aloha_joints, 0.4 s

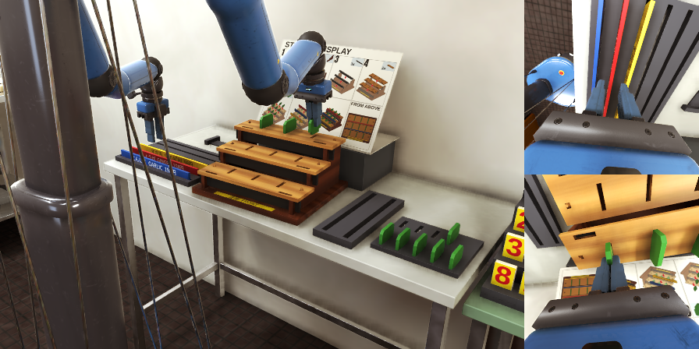R joints -6 29 74 -2 -94 11, 641 -166 207, 17 -2 -99, 9 100 0, 7. L joints 16 21 69 0 -90 -117, 542 351 102, 0 0 -100, 98 -18 0, 27. Torso joints 845. Base. Camera -677 -716 636, 81 44 -39, 48 -88 0
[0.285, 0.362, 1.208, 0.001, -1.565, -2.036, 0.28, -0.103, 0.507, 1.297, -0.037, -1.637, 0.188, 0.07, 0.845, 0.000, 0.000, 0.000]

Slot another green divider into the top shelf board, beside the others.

[0.285, 0.362, 1.208, 0.001, -1.565, -2.036, 0.28, -0.103, 0.505, 1.287, -0.035, -1.622, 0.189, 0.00, 0.845, 0.000, 0.000, 0.000]
